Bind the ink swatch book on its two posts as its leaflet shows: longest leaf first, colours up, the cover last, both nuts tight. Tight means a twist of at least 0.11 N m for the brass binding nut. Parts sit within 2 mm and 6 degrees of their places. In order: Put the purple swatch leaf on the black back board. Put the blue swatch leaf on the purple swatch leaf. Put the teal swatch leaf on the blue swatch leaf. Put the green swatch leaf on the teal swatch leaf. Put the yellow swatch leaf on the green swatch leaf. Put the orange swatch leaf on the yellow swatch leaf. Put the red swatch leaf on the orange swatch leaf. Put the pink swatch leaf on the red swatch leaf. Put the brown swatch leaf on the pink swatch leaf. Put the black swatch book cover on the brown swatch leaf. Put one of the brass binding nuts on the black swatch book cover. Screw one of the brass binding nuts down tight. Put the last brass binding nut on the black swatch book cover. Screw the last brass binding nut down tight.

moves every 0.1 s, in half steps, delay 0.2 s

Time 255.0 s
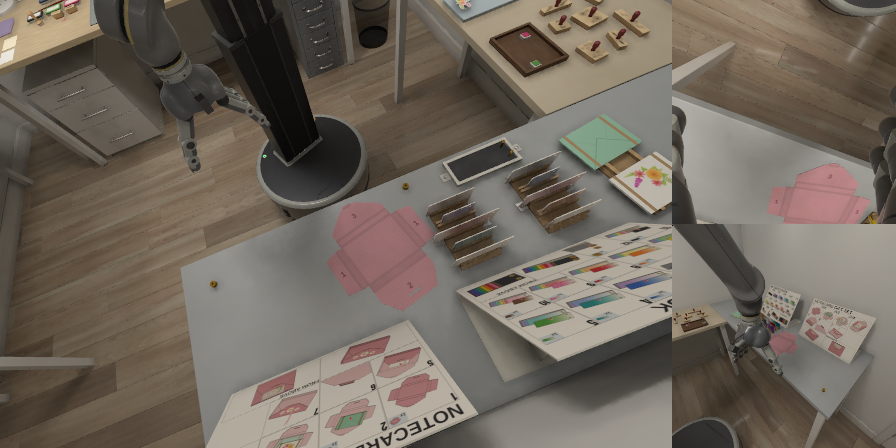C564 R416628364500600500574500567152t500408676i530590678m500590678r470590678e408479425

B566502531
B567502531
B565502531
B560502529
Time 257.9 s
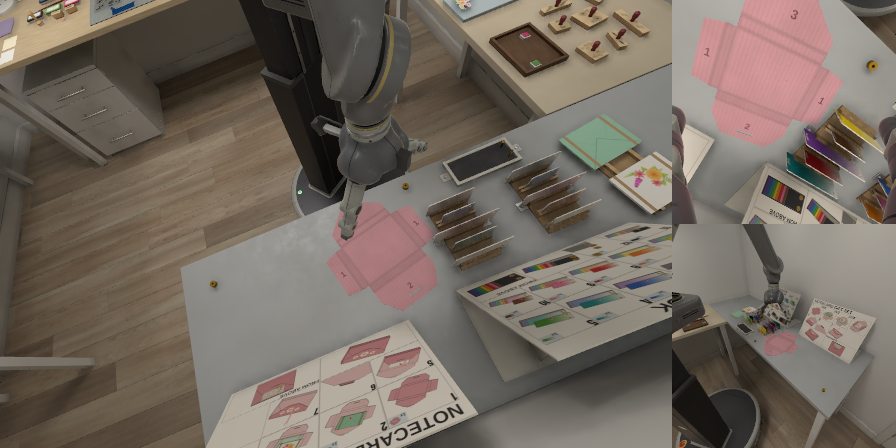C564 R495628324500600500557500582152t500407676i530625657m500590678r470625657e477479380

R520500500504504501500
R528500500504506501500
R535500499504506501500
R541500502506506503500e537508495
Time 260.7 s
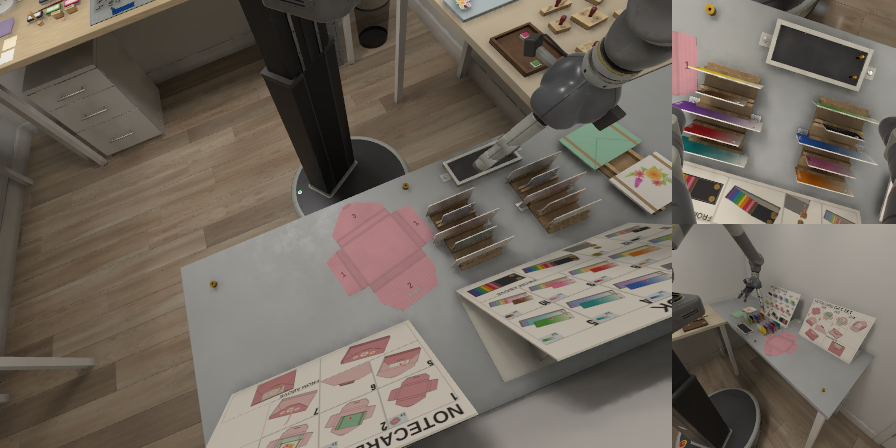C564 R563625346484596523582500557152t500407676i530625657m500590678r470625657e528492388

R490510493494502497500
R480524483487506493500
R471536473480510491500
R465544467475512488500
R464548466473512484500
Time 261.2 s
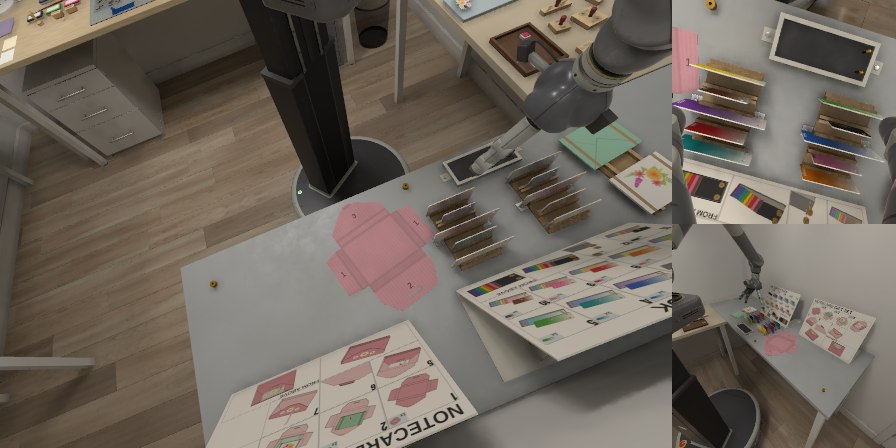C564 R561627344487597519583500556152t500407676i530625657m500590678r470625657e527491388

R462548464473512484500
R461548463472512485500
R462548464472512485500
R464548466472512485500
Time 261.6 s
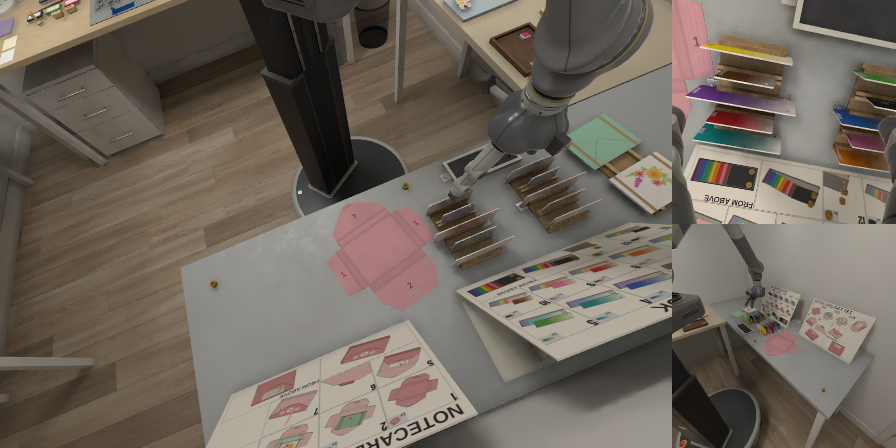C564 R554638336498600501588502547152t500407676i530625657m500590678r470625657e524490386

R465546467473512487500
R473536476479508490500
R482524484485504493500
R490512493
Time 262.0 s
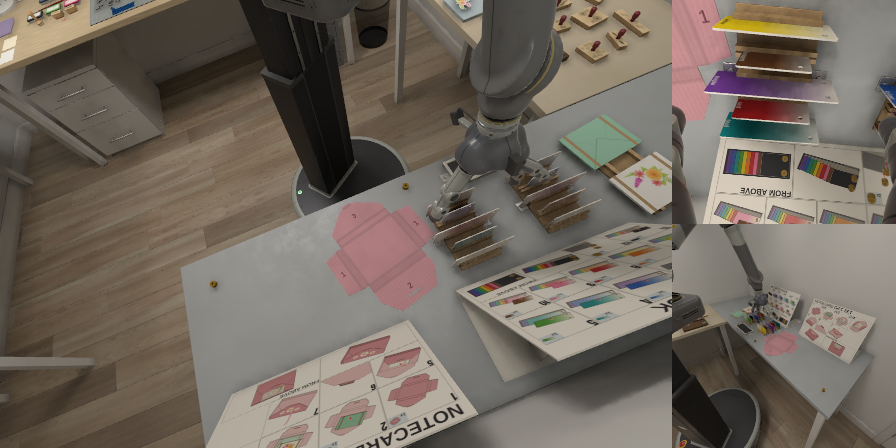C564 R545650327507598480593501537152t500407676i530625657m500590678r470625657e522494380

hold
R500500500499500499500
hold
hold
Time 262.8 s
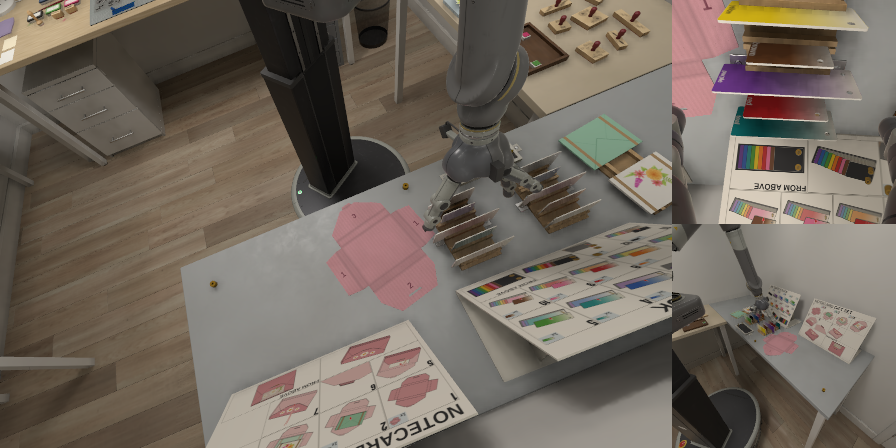C564 R544653325511595472593500536152t500407676i530625657m500590678r470625657e522495379

R504556499468500487500
R501556499469498488500
R501546501475498491500
R500534503482498493500
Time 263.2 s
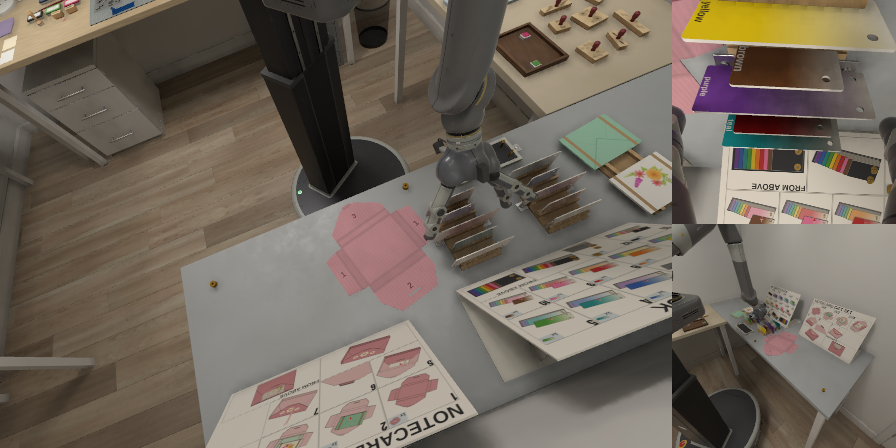C564 R545664324518586453593500536152t500407676i530625657m500590678r470625657e527507373

R500518503490500496500
R499506501496500499500
hold
hold
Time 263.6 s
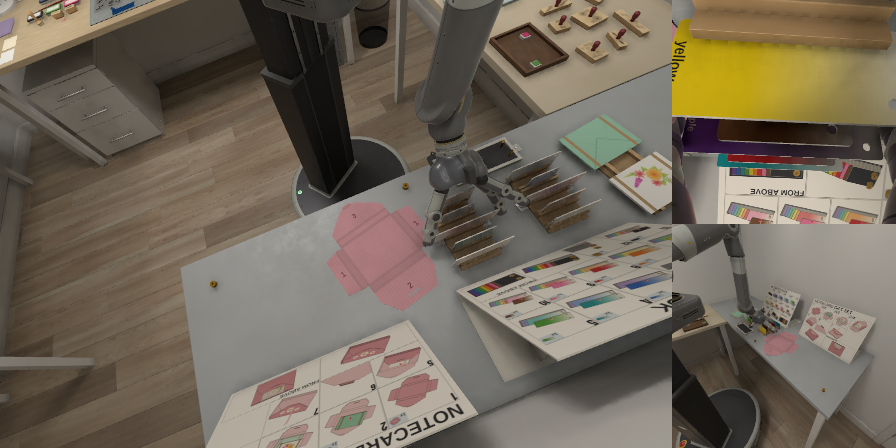C564 R545671324523578442593500536152t500407676i530625657m500590678r470625657e531518369

Rt500504500m500496500
Rt500505500m500495500
Rt500505500
Rt500501501i500499501m500497502r500499501
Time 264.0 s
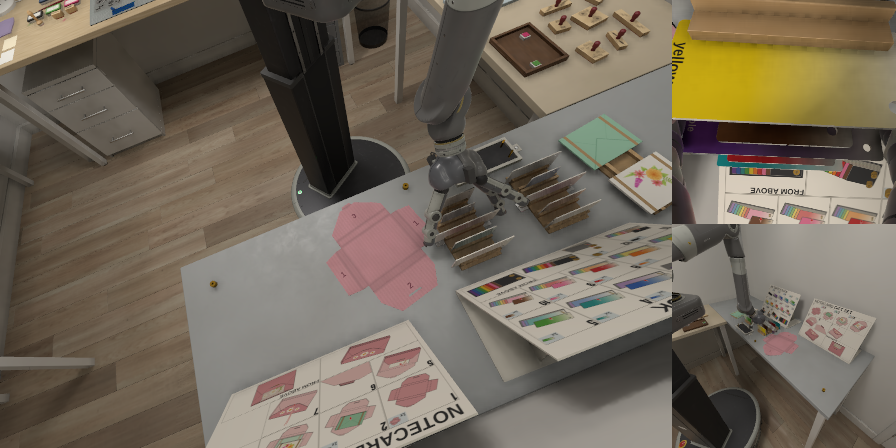C564 R545671324523578442593500536152t500409676i530625657m500588678r470625657e531518369

R500498500t500502502i500493506m500494503r500493506
R501486499t500503502m500491503
R501468499t500505502i500492506m500493502r500492506
R500452500508500503500i500492506m500494501r500492506
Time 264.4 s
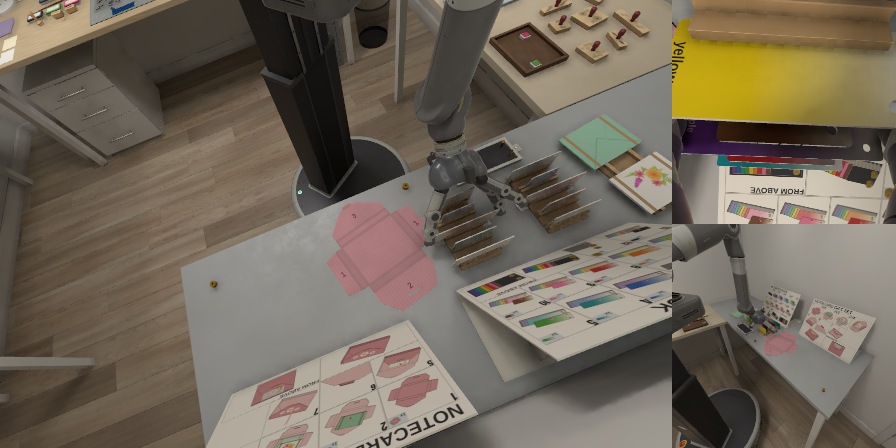C564 R545671324523578442593500536152t500409676i530621660m500587679r470621660e531518370

R501442499520500506500t500505501i500492505r500493505
R506440503528500512500i500493505r500493505
R511446514532502513500
R521464536535502513500
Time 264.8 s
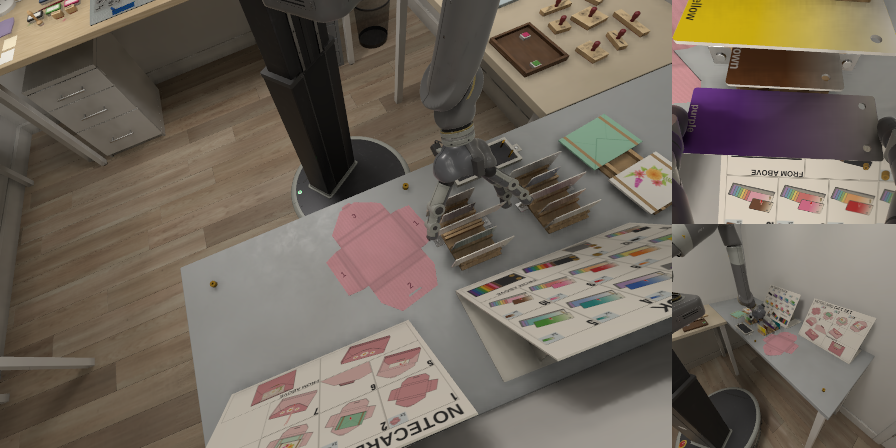C564 R545660324520584449593500537152t500410676i530612667m500587678r470612667e528507374

R529484553537500515500
R532494561537500515500
R534498564537500515500
R536498566537500515500
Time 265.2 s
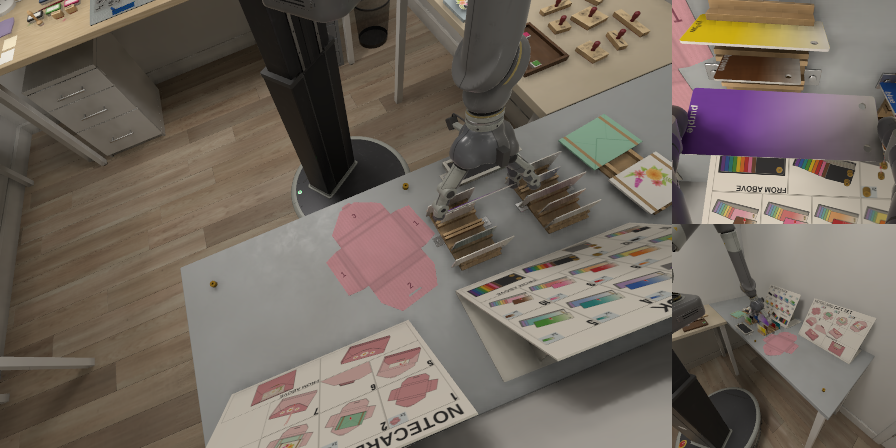C564 R551654335510596475593500536152t500410676i530609669m500587678r470609669e528495385

R533500566537502515500e528512515
R533500566538500513500e525518506
R534500564537500512500
R533504563535500513500
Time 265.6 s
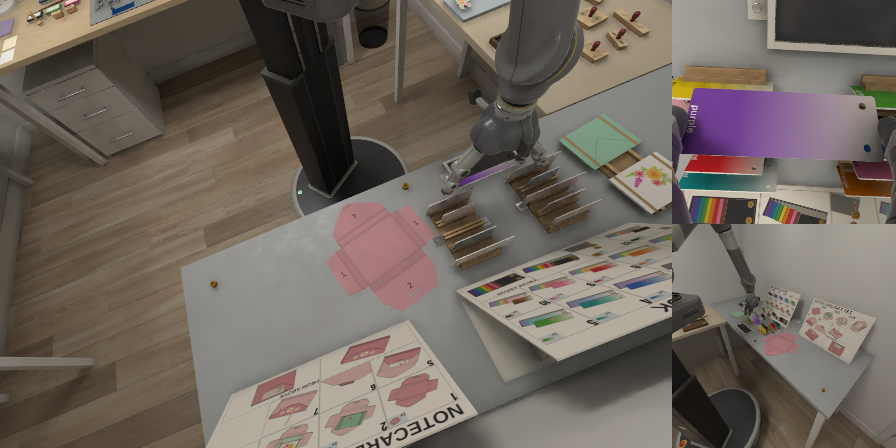C564 R558654350499600501593500536152t500410676i530609669m500587678r470609669e534497388

R532508561537500515500
R526518553538500513500
R521530541538502513500
R514546531535502513500
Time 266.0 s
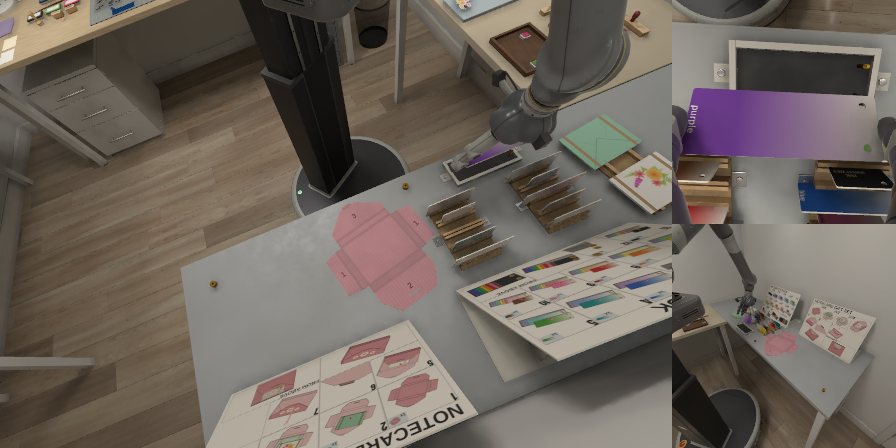C564 R564655364490596527593500536152t500410676i530609669m500587678r470609669e539505386

R508556523534502512500
R504552513528502509500
R500540503520502506500
R499522501511502503500
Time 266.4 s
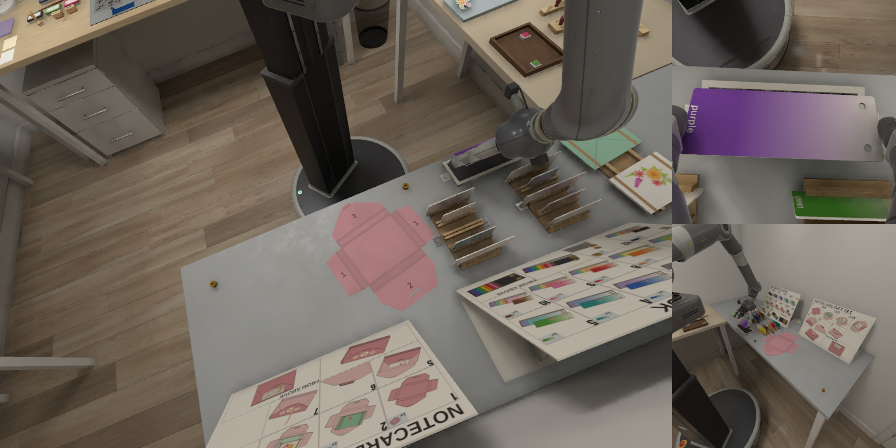C564 R566664369482586548594500535152t500410676i530609669m500587678r470609669e542520379

hold
hold
hold
R496506499
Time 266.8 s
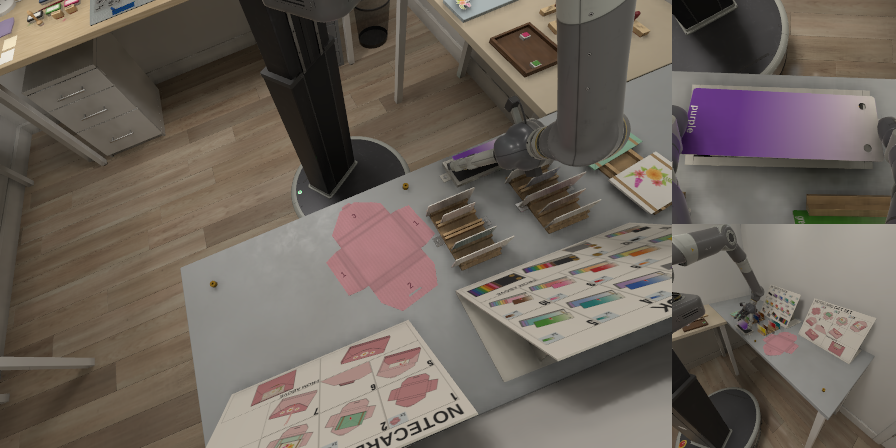C564 R566668370481582554594500534152t500410676i530609669m500587678r470609669e543530374

R494512500501500499500
R497514500
R499514499
R500512500
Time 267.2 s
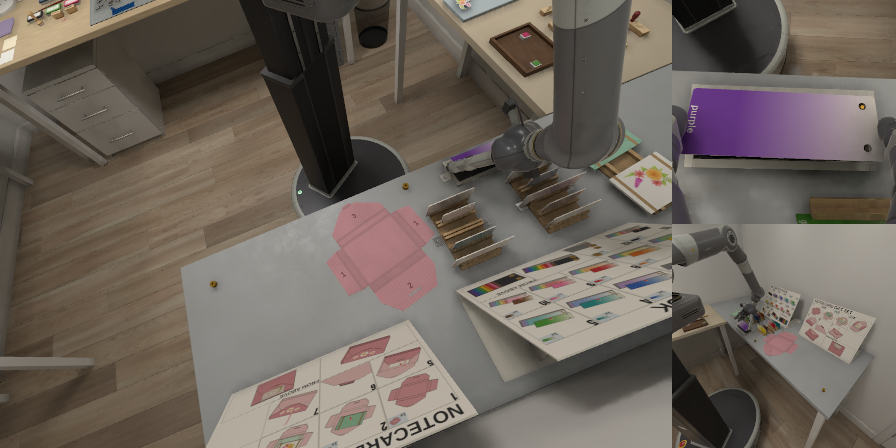C564 R565670370481582554594499534152t500410676i530609669m500587678r470609669e542531374

R500512500
hold
hold
hold
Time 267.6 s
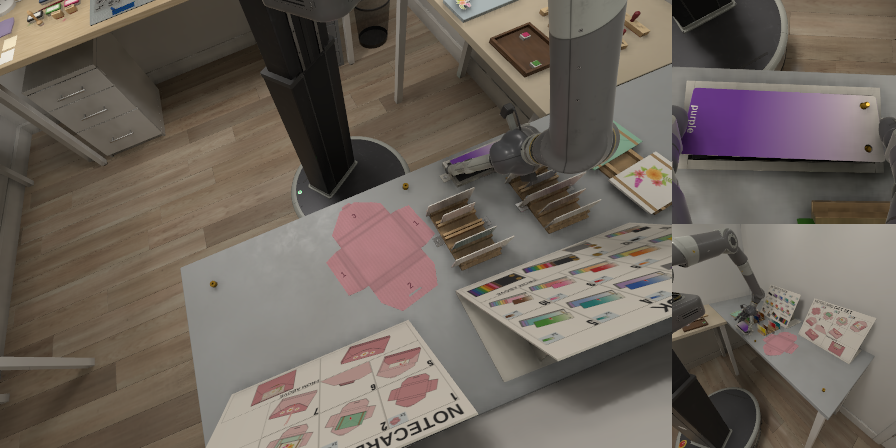C564 R566673370481582555594499534152t500411676i530609669m500588678r470609669e542534373

hold
Rt500502501m500496502
Rt500499500m500500501
Rt500498500m500501500
Rt500497500m500502500
Rm500502500
hold
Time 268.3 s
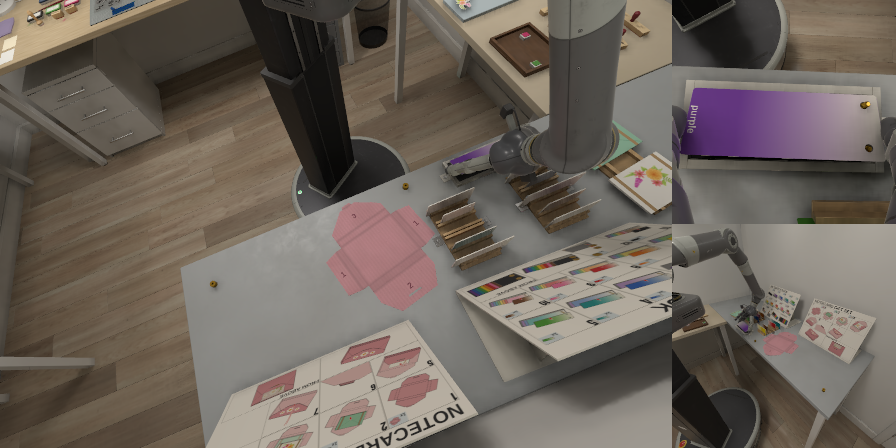C564 R566673370481582554594499534152t500409676i530609669m500589678r470609669e542534373

Ri500502499r500502499
Ri500508494r500508494
Ri500511492r500511492
Ri500511491r500511491
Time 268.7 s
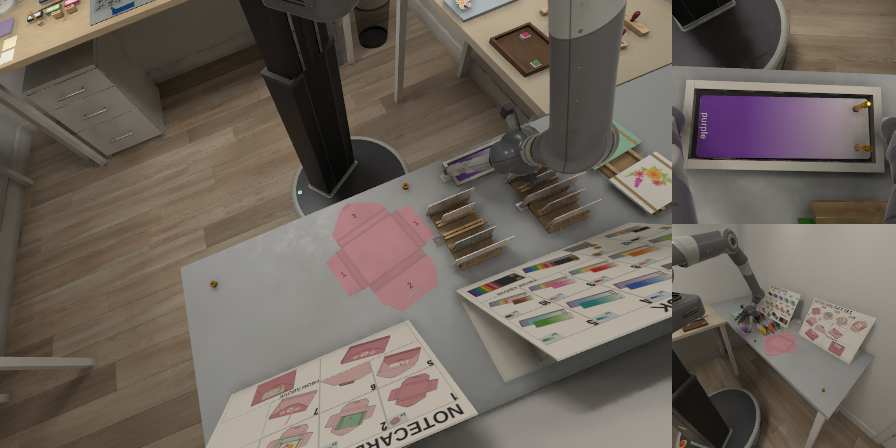C564 R566673370481582554594499534152t500407676i530610668m500591678r470610668e542534373

Ri500509493r500508493
R500492500496500499500t500503501m500495502r500505495
R501474496487500496500t500509504i500499501m500484505r500499501
R506460492479498493500t500504502i500500499m500493503r500502499
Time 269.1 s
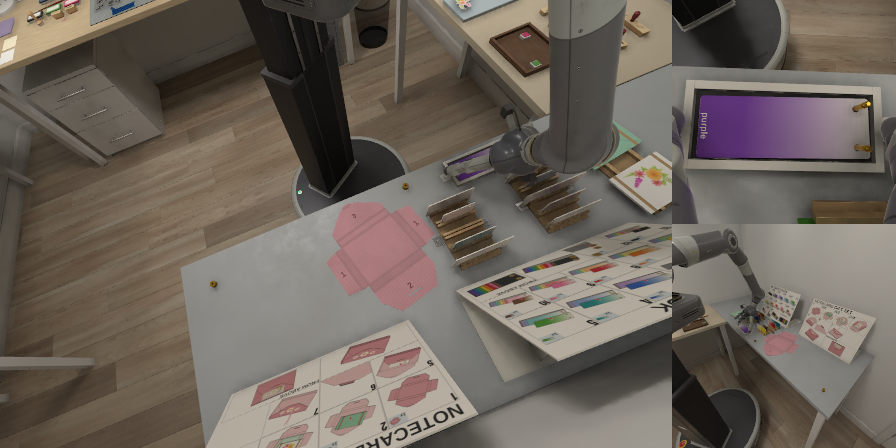C564 R566673370481582554594499534152t500407676i530621660m500591678r470621660e542534373

R513454487472498491500t500510503i500497502m500484504r500498502
R523456483469498491500t500500499i500502498m500501500r500501499e508424551
R529462478469498491500t500506502i500497503m500490502r500496503e509436552
R536472474469500488500t500493497i500503498m500512496r500503497e508452545
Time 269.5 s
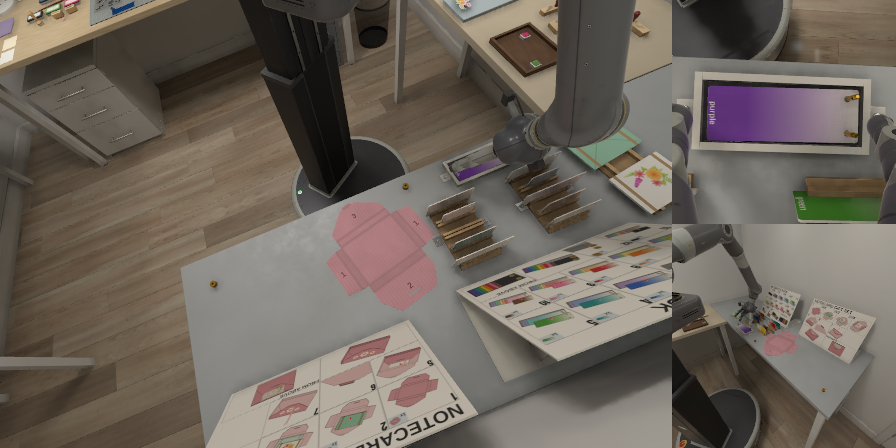C564 R567665367485590542594499535143t500413678i530622659m500580682r470623658e542520378

R543480469469500488500m500511496r500503498
R546486467469498488500t500494497
R549490467469498488500
R549490467469500488500
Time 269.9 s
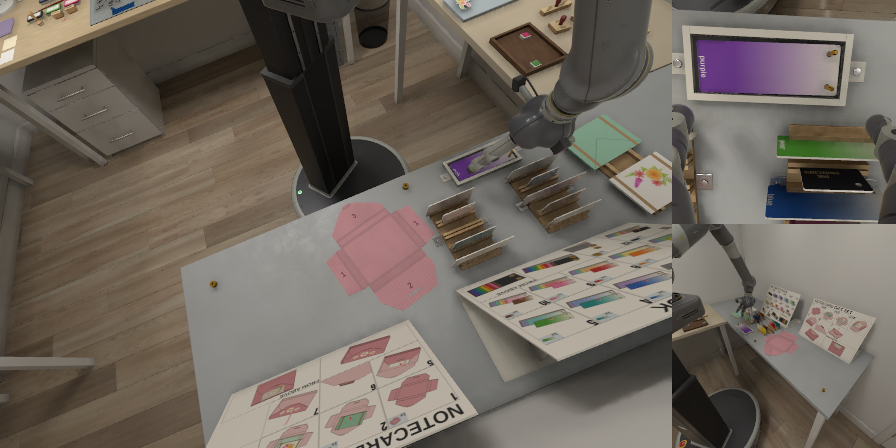C564 R575659361493598519594500535148t500412677i530624658m500583680r470624658e544509389

R549488467469500488500
R547490465468500487500
R547490465468500487500
R543492469470500490500
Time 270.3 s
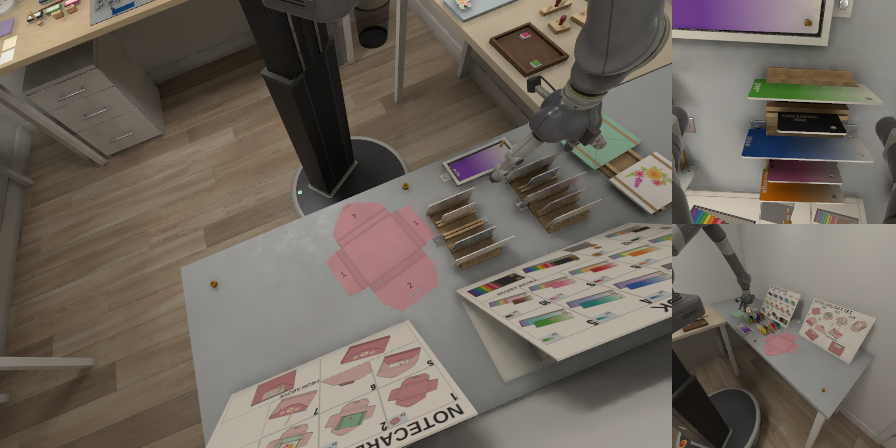C564 R586657353502600497593500536152t500410676i530625657m500588679r470625657e548506397

R531494478477500494500
R520498486487500496500
R509500494494498497500
hold
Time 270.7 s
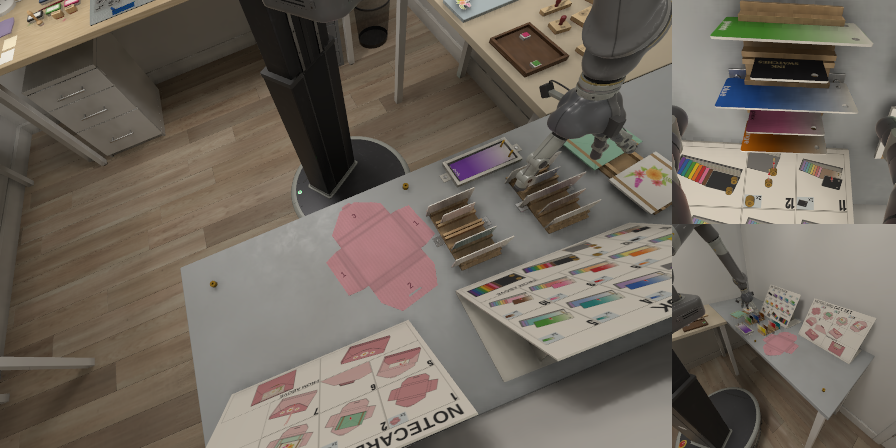C564 R595655346509597477593500536152t500409676i530625657m500588678r470625657e553507406

hold
hold
R499512499492500497500
R497528497483500494500
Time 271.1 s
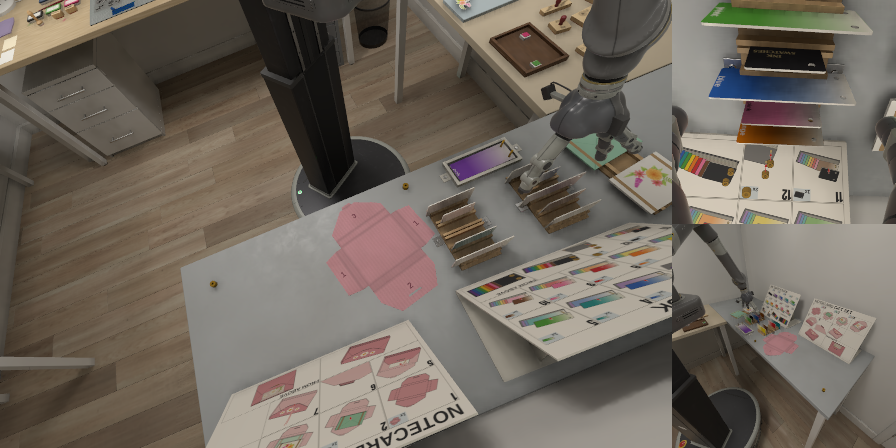C564 R596655345510596474593500536152t500409676i530625657m500588678r470625657e554507407

R500538500476500493500
R501542499470500490500
R500548500472500488500
R497550500473500490500
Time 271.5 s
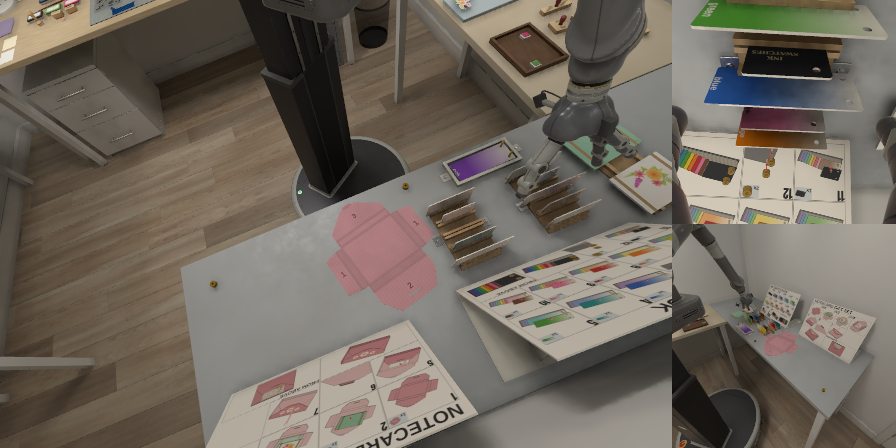C564 R596659344514592464593500536152t500409676i530625657m500588678r470625657e558512412

R497542500477500491500
R499530501483498494500
R500514500
R499504499496500499500
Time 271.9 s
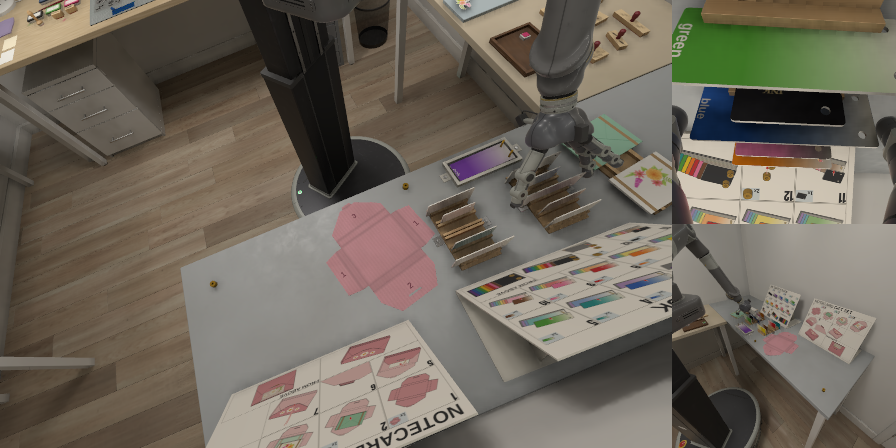C564 R596669344520583448593500536152t500409676i530625657m500588678r470625657e567525424

R500500500
hold
Rt500505500m500497500
Rt500506500m500496500
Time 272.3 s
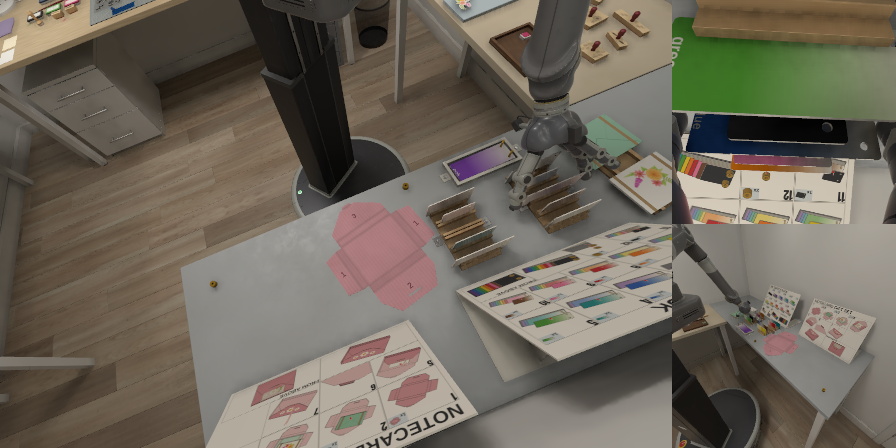C564 R596671344522581445593500536152t500409676i530625657m500588678r470625657e568529427

hold
Rt500504500m500496500
Rt500501500m500501500
Rt500502501i500498501m500496501r500498501
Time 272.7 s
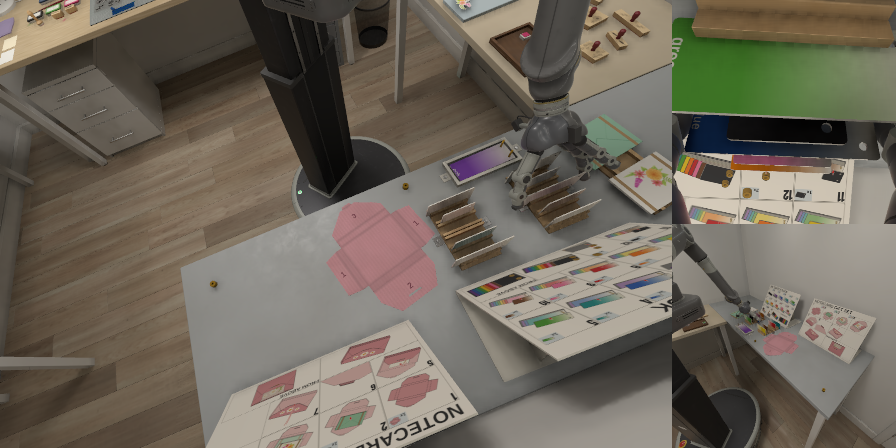C564 R596671344522580445593500536146t500415676i530625657m500584679r470625657e568529428

R500498500i500495504m500495502r500495504
R500486500t500503501i500494505m500493502r500493506
R500470500501500501500i500492506m500495501r500492506
R500456500510500504500i500492506r500492506
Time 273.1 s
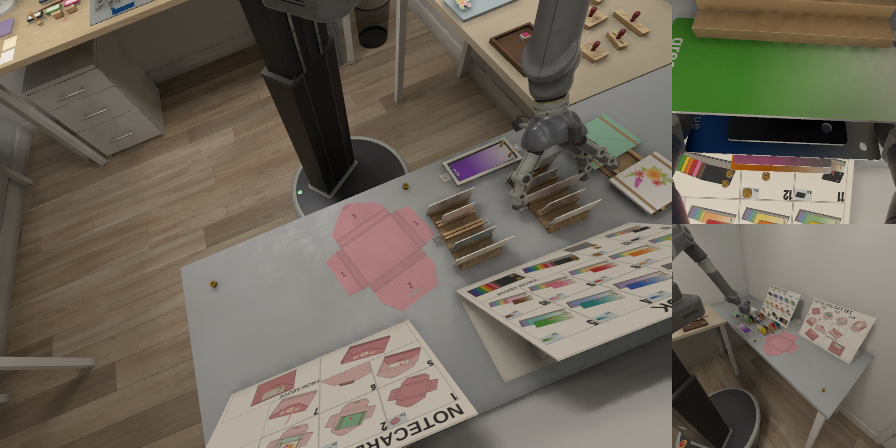C564 R596671344522580445593500536145t500415676i530622659m500583679r470622659e568529428

R500446497518500507500i500492506r500493505
R497444497527500510500i500493505r500494504
R491448503534502512500r500495503
R480460514535502513500
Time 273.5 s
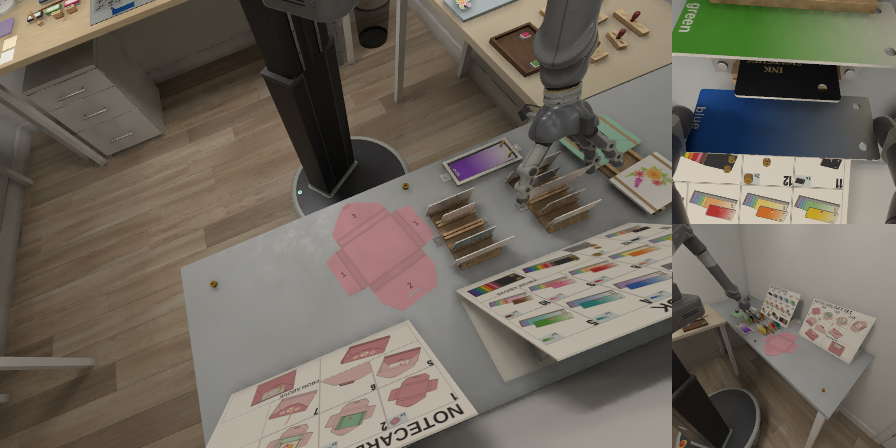C564 R596661344518586452593500537144t500415676i530612667m500583678r470612666e561514420

R467476526535500513500
R460490536535500513500e456470440
R457496539535500513500e461480446
R456498540538500513500e464488446
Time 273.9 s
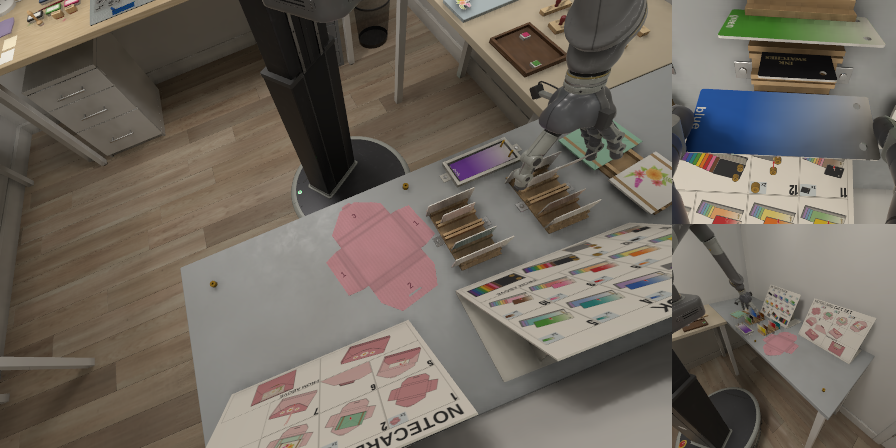C564 R592654348511595472593500536144t500415676i530609669m500583678r470608669e553505409

R454498539538500513500e468496447
R454500539537500515500e471502450
R454502539535500513500e477510453
R456508538535502513500
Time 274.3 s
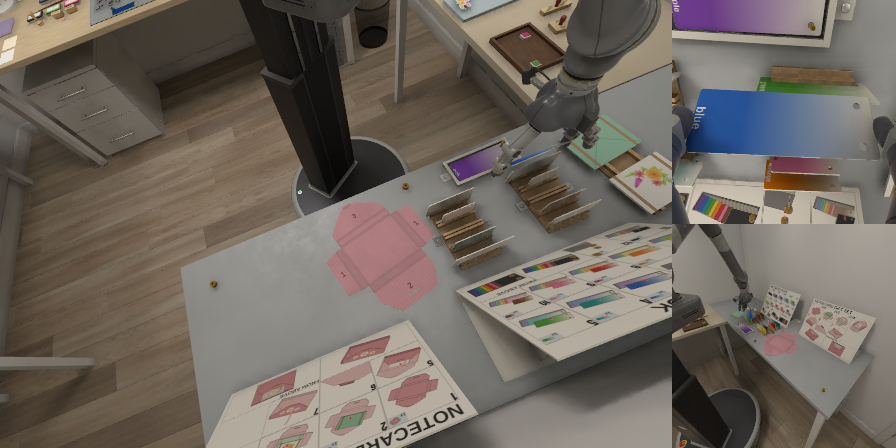C564 R581654357501600497593500537144t500415676i530609669m500583678r470608669e545501399

R460514533537502515500
R468522528538502513500
R474532522537502512500
R481544518535502513500
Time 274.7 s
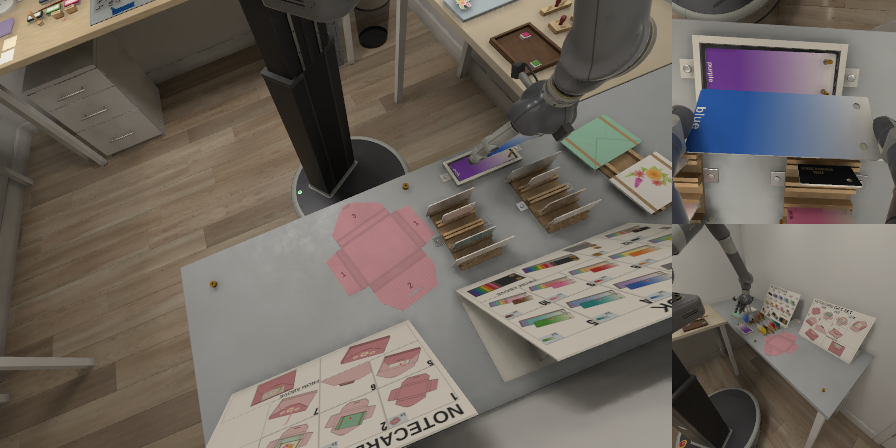C564 R572655365491597522593500536144t500415676i530609669m500583678r470608669e542505389

R487552513535502513500
R494550506530502510500
R497538503520502506500
R499520501511502503500
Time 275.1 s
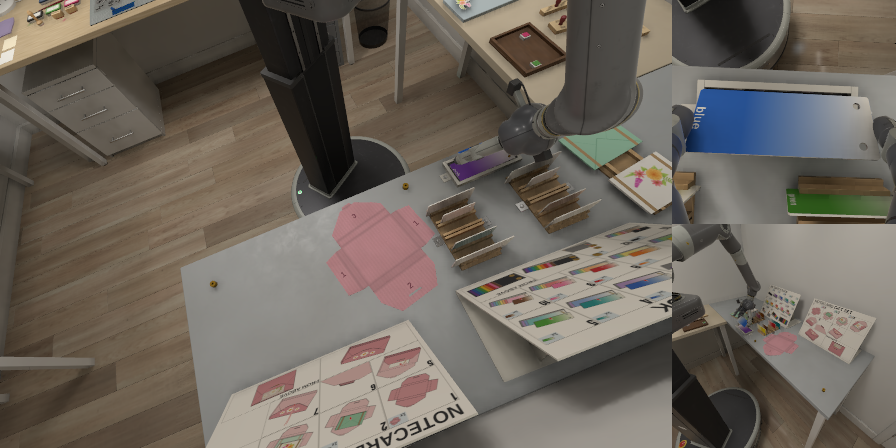C564 R567665370481585550594500535144t500415676i530609669m500583678r470608669e542527376

hold
R500500500
hold
R500502500
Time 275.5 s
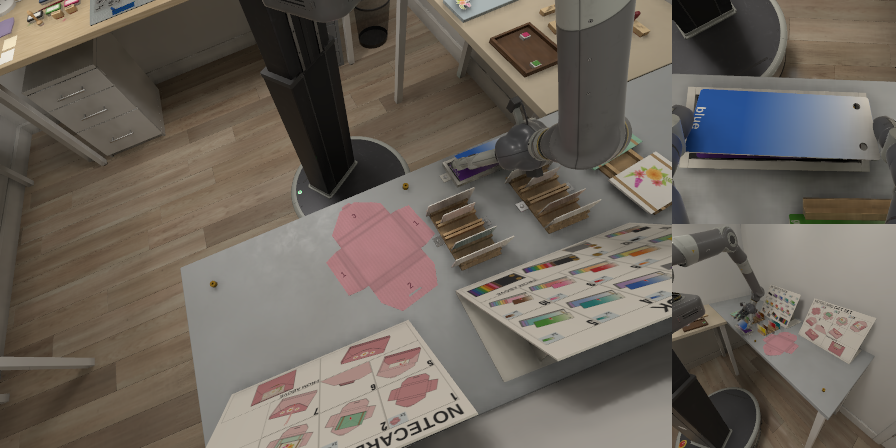C564 R567668370480581556594499534144t500415676i530609669m500583678r470608669e542532373

R499506499
R499512499497500500500
R499514499
R500514500
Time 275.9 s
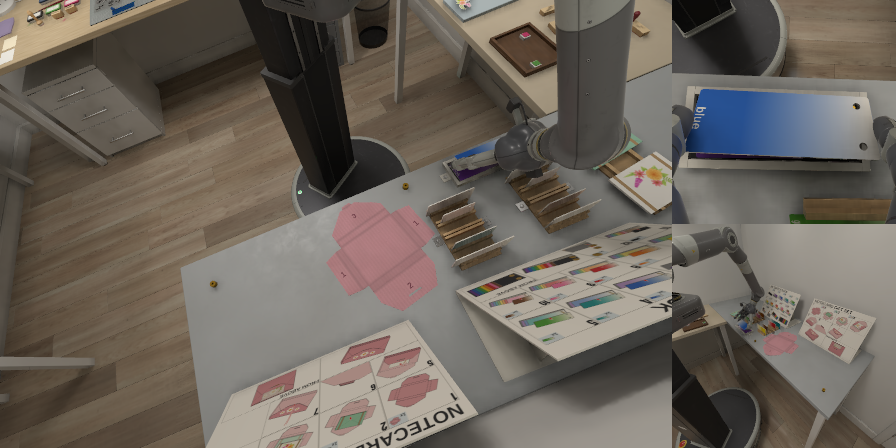C564 R567670370480581555594499534144t500415676i530609669m500583678r470608669e542533373

R500514500
R500514500
hold
hold
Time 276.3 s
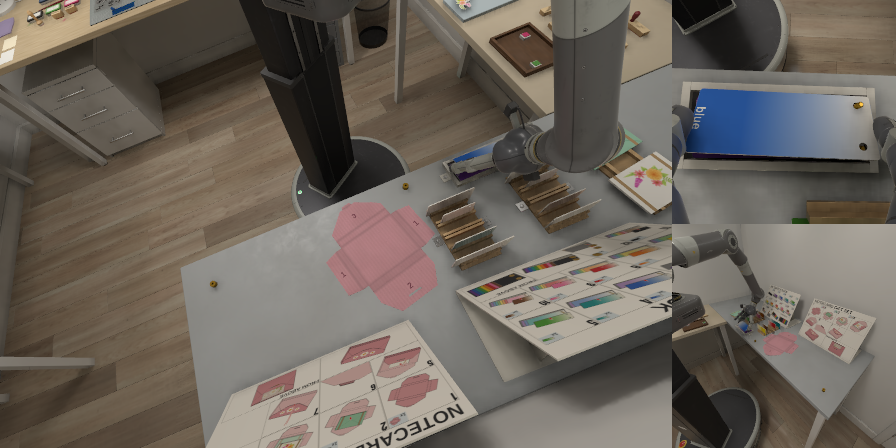C564 R567672370480581555594500534144t500415676i530609669m500583678r470608669e543535373

hold
Rt500502501m500496501
Rt500501500m500499500
Rt500499500m500501500
Rt500498500m500502500
Rt500497500m500503500
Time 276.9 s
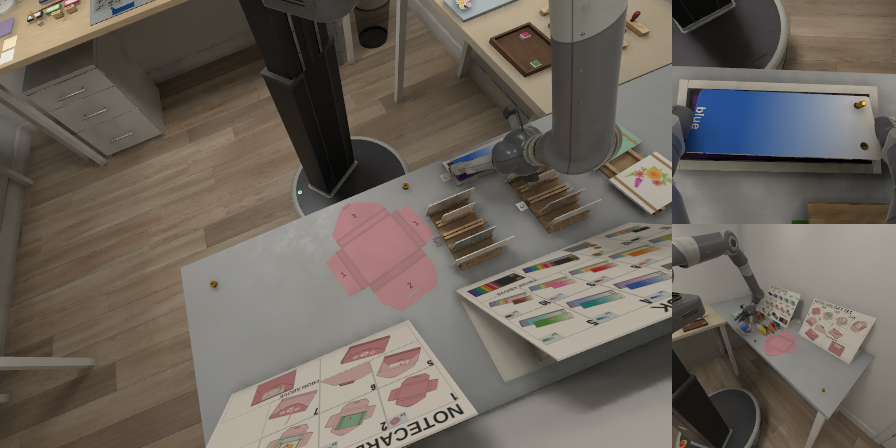C564 R567673370480581555594500534145t500415676i530609669m500583678r470608669e543535373

hold
Rt500498500i500507495r500507495
Ri500511492r500511492
Ri500513491r500513491
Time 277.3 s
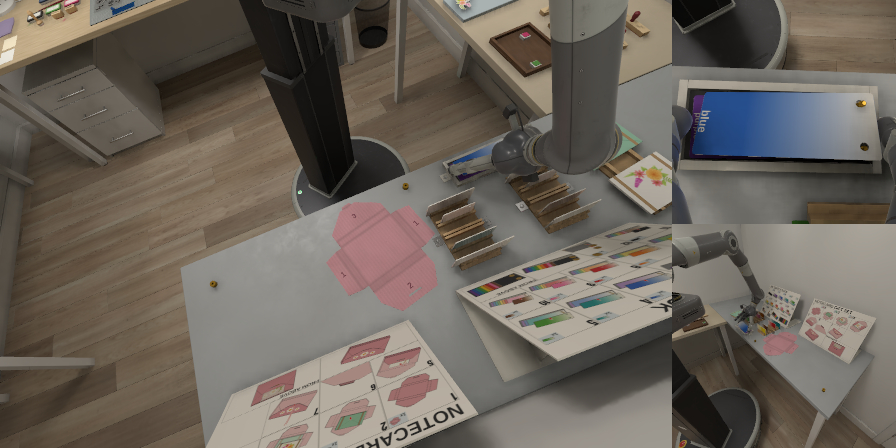C564 R567673370480581555594500534151t500412676i530609669m500587678r470608669e543535373

Ri500509493r500510493
Ri500506495r500506495
hold
Rr500501499
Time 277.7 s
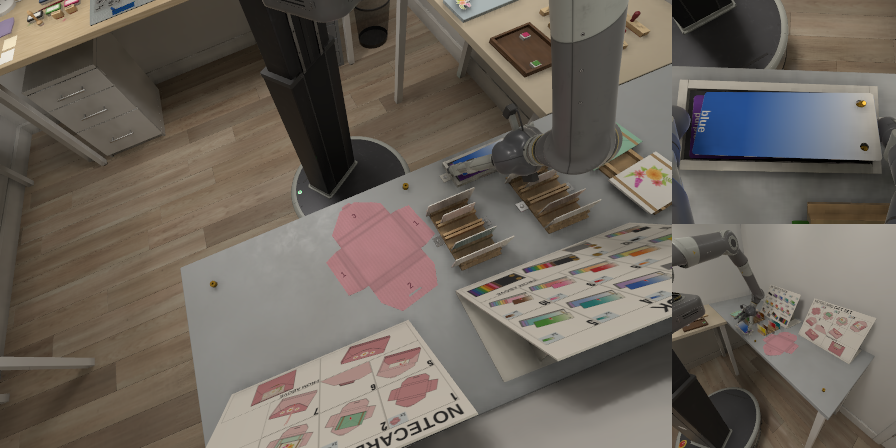C564 R567673370480581555594500534152t500411676i530621660m500587678r470622659e543535373

Rr500505496
Ri500501499r500505496
Rr500502498
R500498500
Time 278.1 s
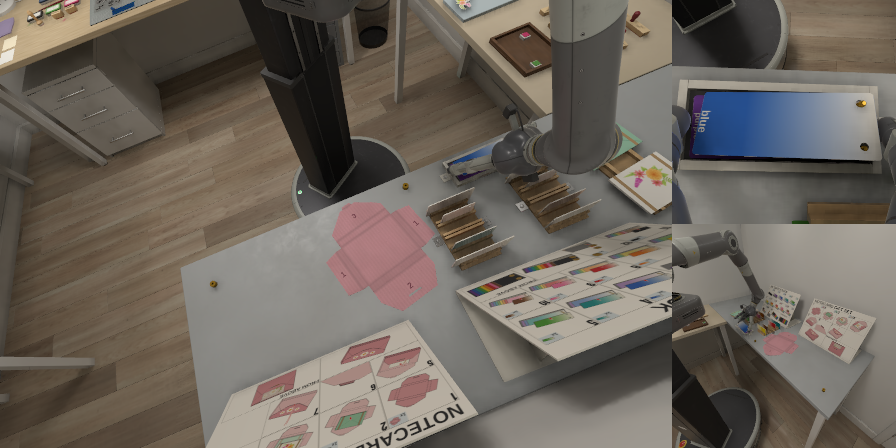C564 R567673370480581555594500534152t500411676i530624658m500587678r470622659e543535373

R500486500497500497500r500501499
R500472500492498497500
R496464496487496496500
R489466491485496496500
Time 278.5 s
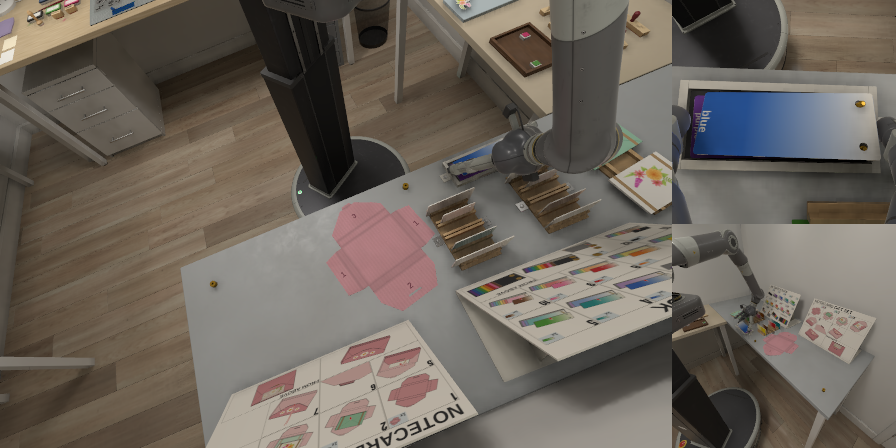C564 R567672370481582554594499534152t500411676i530625657m500587678r470622659e542534373

R476478481485498496500
R466490474483500494500
R462498473485500493500e487468504
R468502476486500494500e490476504
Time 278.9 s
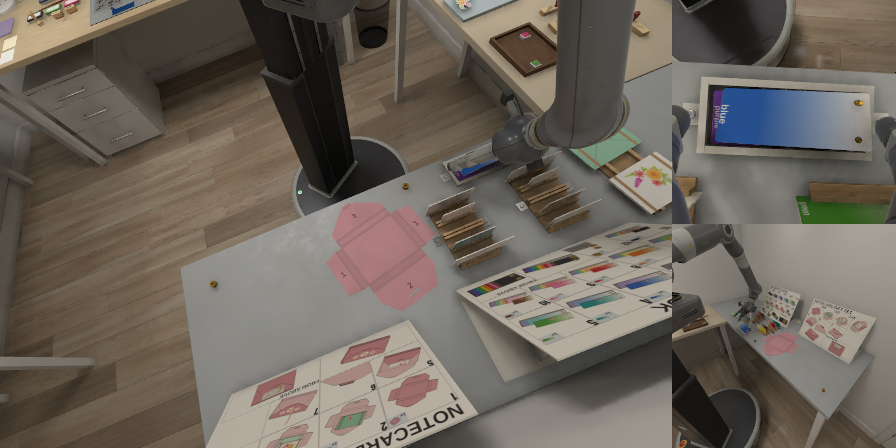C564 R564666368483588544593500536152t500411676i530625657m500587678r470624658e541522376

R480506486
R493508493497500500500
R497510497
R500508500
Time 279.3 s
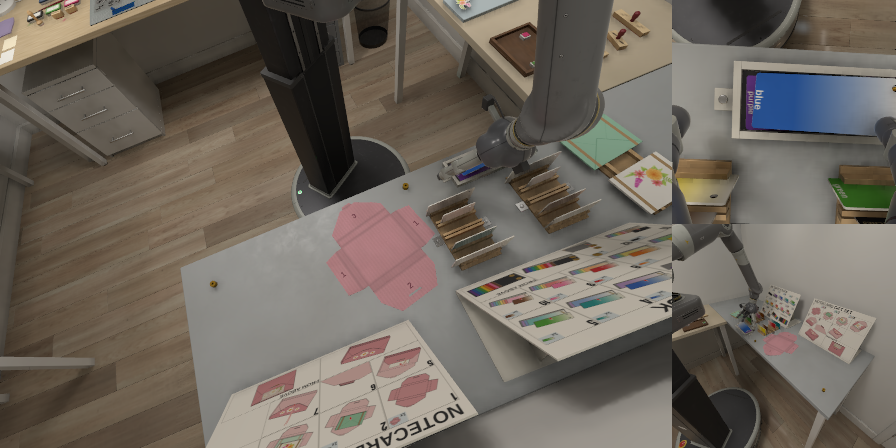C564 R558666363487592536593499536152t500411676i530625657m500587678r470624658e538516377

R500506500
R501504499
hold
hold
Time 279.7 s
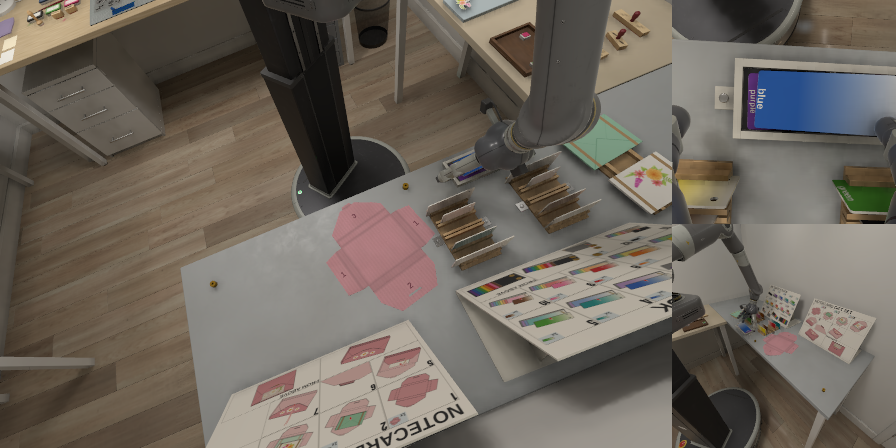C564 R558668362486592536593500536152t500411676i530625657m500587678r470624658e538518376

hold
R500482492492500497500
R502462479483500494500
R495456455475500491500
